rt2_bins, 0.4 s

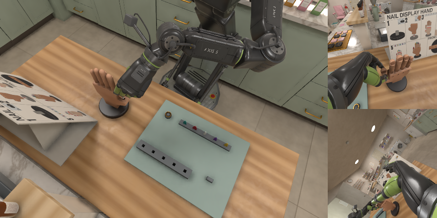R 522 -300 341, 32 93 17, 94 -33 5, 96, tips 15 -12 123, 21 106 124, 4 106 125, -13 107 122, -28 104 102. L 649 130 159, 15 -49 -86, -96 -30 0, 7, tips 16 -32 124, 16 -62 125, 7 -45 63, -10 -43 56, -22 -41 51. Base. Camera 806 458 643, -36 -33 -87, -69 72 1

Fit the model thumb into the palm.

0 128 128 128 128 128 128 0 128 128 128 128 128 128 128 128 128 128 128 128 128 128 128 128 129 128 128 128 128 255 128 128 128 128 128 128 128 128 128 128 128 128 128 128 128 128 128 128
